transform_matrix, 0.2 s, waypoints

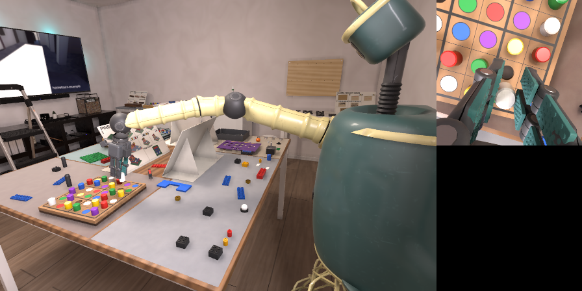R 991 176 113, 23 6 -97, 19 -98 -1, 23. Base. Camera 129 733 520, 49 -82 -30, -86 -51 -3
matrix: 0.953 0.193 0.232 0.991 0.184 -0.981 0.060 0.176 0.239 -0.014 -0.971 0.113; gripper: 0.023
base: 0.000 0.000 0.000

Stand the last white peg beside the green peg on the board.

matrix: 0.950 0.191 0.249 1.000 0.182 -0.982 0.058 0.178 0.255 -0.010 -0.967 0.102; gripper: 0.016
